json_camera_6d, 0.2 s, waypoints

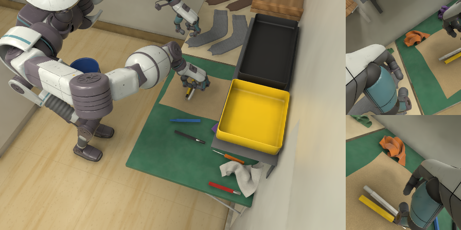R 104 -126 1369, 1 57 82, 97 18 -14, 9, tips 24 37 133, 26 79 136, 9 54 93. L 71 -400 1434, 2 57 82, -94 -26 20, 11, tips 24 -36 133, 26 -80 135, 9 -54 93. Base. Camera 1918, -1 -56 -83
{"right": {"position": [0.104, -0.126, 1.369], "rotation": [0.223, -0.806, 0.549, 0.975, 0.177, -0.136], "gripper": 0.009, "thumb": [0.024, 0.037, 0.133], "index": [0.026, 0.079, 0.136], "middle": [0.009, 0.054, 0.093]}, "left": {"position": [0.071, -0.400, 1.434], "rotation": [-0.332, 0.779, -0.532, -0.943, -0.264, 0.201], "gripper": 0.011, "thumb": [0.024, -0.036, 0.133], "index": [0.026, -0.080, 0.135], "middle": [0.009, -0.054, 0.093]}, "base": [0.000, 0.000, 0.000]}

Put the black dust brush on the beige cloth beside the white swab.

{"right": {"position": [0.103, -0.105, 1.348], "rotation": [0.067, -0.829, 0.555, 0.998, 0.044, -0.055], "gripper": 0.010, "thumb": [0.024, 0.037, 0.133], "index": [0.026, 0.079, 0.136], "middle": [0.009, 0.054, 0.092]}, "left": {"position": [0.071, -0.400, 1.434], "rotation": [-0.332, 0.780, -0.531, -0.943, -0.265, 0.201], "gripper": 0.011, "thumb": [0.024, -0.037, 0.133], "index": [0.026, -0.080, 0.135], "middle": [0.009, -0.054, 0.093]}, "base": [0.000, 0.000, 0.001]}
